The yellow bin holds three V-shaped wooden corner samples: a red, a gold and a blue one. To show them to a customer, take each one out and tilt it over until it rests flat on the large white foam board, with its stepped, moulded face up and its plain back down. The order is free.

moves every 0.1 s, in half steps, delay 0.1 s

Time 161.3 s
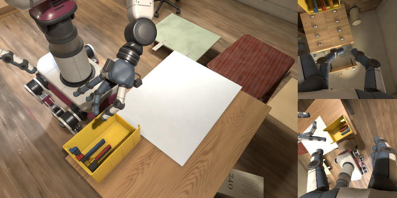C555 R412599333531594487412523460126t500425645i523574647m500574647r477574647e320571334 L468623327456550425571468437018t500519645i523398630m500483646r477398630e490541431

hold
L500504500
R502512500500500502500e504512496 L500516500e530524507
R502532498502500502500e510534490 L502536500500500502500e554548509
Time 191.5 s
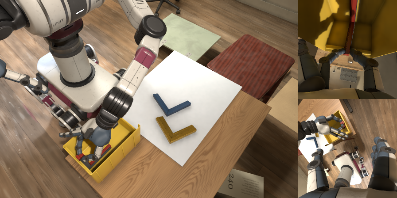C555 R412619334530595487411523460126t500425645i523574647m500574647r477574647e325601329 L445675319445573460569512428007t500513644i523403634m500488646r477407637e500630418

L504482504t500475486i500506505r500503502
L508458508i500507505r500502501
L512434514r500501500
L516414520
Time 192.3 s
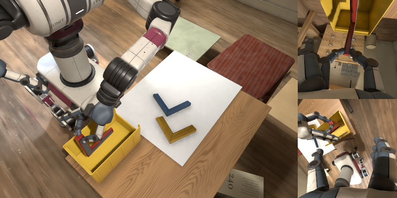C555 R412619334530595487411523460126t500425645i523574647m500574647r477574647e325601329 L450646325446573459569512428007t500512644i523414642m500487646r477414642e512615422

L510444514i500500499e510478504
L506470506t500476487i500500499m500540473
L502488502i500502501
Li500505503
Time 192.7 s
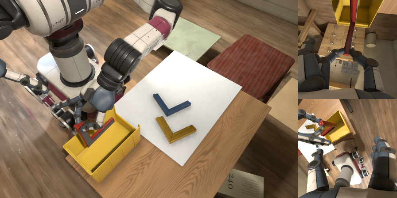C555 R412619334530595487411523460126t500425645i523574647m500574647r477574647e325601329 L452638327445573460569512428007t500513644i523416642m500487646r477414642e514612422

hold
hold
L510504510500496500500
L524510524502492502500
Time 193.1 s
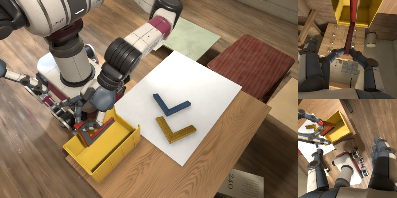C555 R412619333530595487411523460126t500425645i523574647m500574647r477574647e325601329 L453639328446573459569512429007t500513644i523420645m500488646r477414642e515612423

L545518545502484504500
L561522563504476506500
L573526575504472506500
L577528579504472508500
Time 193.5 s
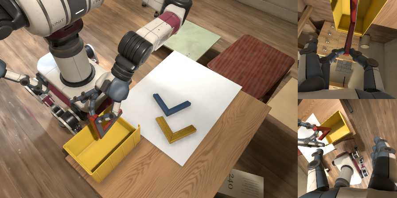C555 R412619334530595487411523460126t500425645i523574647m500574647r477574647e325601329 L465643340450573452579516441007t500513644i523421645m500488646r477414642e527616438

L577530579504472508500e554528605
L577530579504470508500e544528607
L577528579504470510500
L577528579502472510500
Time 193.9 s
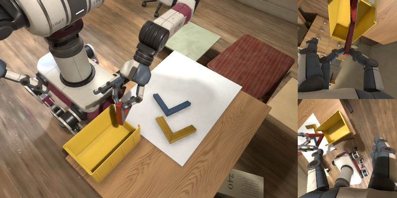C555 R412619333530595487411523460126t500425645i523574647m500574647r477574647e325601329 L482649356457571443589522460007t500513644i523421645m500488646r477414642e538621461

L575530579502472510500
L577530577502472510500
L577528577502472512500e504512616
L577528579500472512500e494510616
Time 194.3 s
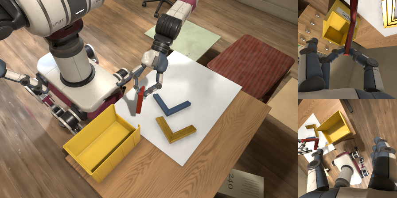C555 R412619334530595488411523460126t500425645i523574647m500574647r477574647e325601329 L498655372465568436593530480007t500513644i523421645m500488646r477414642e541624486

L577530579500472512500e488504616
L577530579500472512500
L575530579498472514500
L577528577498472514500
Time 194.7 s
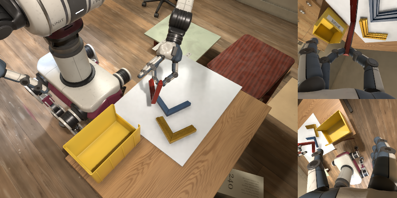C555 R412619333530595488411523460126t500425645i523574647m500574647r477574647e325601329 L515661389473564428592538499007t500513644i523421645m500488646r477414642e538623510

L577528577498472514500
L573530573498474514500
L561536563496474514500
L547540547496476512500
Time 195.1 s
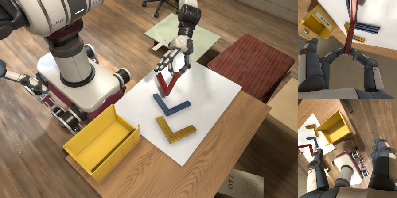C555 R412619334530595487411523460126t500425645i523574647m500574647r477574647e325601329 L530668404481560422586548516007t500513644i523421645m500488646r477414642e532619527

L525544528496478512500
L510544512496480512500
L502536504498486510500e494516504
L500522500498490506500e496514502
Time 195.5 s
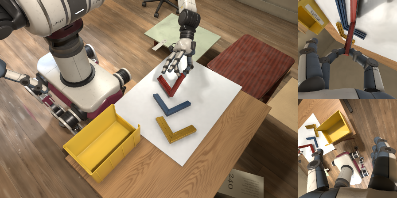C555 R412619334530595487411523460126t500425645i523574647m500574647r477574647e325601329 L534676408487557419579556526007t500513644i523421645m500488646r477413642e530620530

L500510500
hold
hold
L500502500t500482492i500499499m500532481r500498499
L502504502t500494497i500499500m500512495r500499500
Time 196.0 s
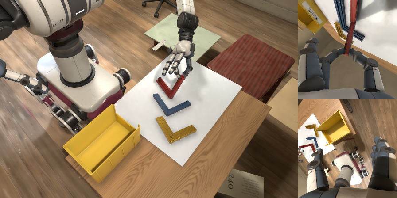C555 R412619334530595487411523460126t500425645i523574647m500574647r477574647e325601329 L534677408488556418578556527007t500513644i523421645m500488646r477413642e530621531

L504504504t500501500i500500501m500499500
L506504506t500502500i500501500m500498500
L506506508t500503500m500497500
L508510510t500504500i500500499m500497500
